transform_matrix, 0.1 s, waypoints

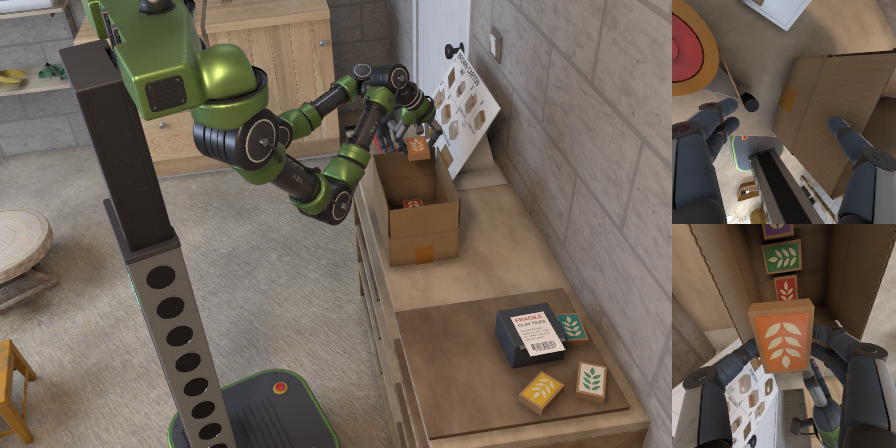R 628 42 241, 7 15 -99, -92 38 -1, 51, tips 0 -34 145, 12 34 147, -12 34 146. L 641 183 149, 8 -48 -87, -7 -88 48, 99, tips 0 59 145, 12 -58 146, -12 -58 147. Base. Camera -179 -1281 1193, 30 73 -61, 90 -44 -8
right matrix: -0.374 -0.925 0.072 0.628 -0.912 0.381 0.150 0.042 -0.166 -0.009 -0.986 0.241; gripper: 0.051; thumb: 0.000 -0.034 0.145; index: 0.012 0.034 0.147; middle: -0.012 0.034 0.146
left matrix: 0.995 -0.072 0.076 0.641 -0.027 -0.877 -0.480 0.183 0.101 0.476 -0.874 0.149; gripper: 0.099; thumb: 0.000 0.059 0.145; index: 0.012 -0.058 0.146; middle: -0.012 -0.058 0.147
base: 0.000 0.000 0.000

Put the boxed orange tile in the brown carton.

right matrix: -0.345 -0.936 0.065 0.622 -0.922 0.351 0.165 0.052 -0.177 -0.003 -0.984 0.239; gripper: 0.036; thumb: 0.000 -0.022 0.143; index: 0.012 0.023 0.144; middle: -0.012 0.023 0.145
left matrix: 0.994 -0.070 0.079 0.641 -0.024 -0.878 -0.477 0.183 0.103 0.473 -0.875 0.149; gripper: 0.100; index: 0.012 -0.058 0.147
base: 0.000 0.000 0.001
